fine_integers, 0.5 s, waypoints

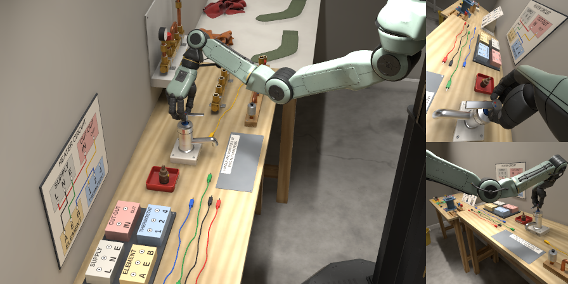R 653 -363 189, 0 0 -100, 71 70 0, 21, tips 19 36 148, 31 75 150, 9 77 149, -13 52 67. Base. Camera 866 1448 1471, -14 -78 -61, -98 18 -1
65259,-36347,18876,-12085,-28993,0,2056,1881,3623,14822,3085,7506,14974,867,7670,14943,-1339,5174,6720,0,0,0

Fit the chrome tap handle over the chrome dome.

65227,-36347,17714,-12048,-29005,0,550,2001,5690,14143,2897,6489,14667,825,6670,14532,-1336,5178,6713,7,0,-5
